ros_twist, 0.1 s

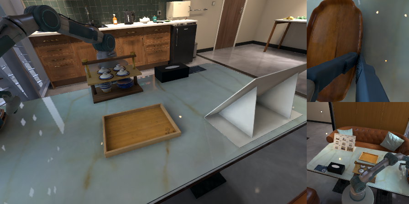R 229 -684 783, -34 -8 -94, 42 88 -22, 4. Base. Camera 1059 -513 1187, -60 57 -56, 71 71 -3

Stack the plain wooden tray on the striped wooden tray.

twist: {linear: {x: 0.003, y: 0.004, z: -0.025}, angular: {x: 0.47, y: -0.23, z: 0.00}}
gripper: {position: 0.000}
cmd_vel: {linear: {x: 0.000, y: 0.000}, angular: {z: 0.00}}
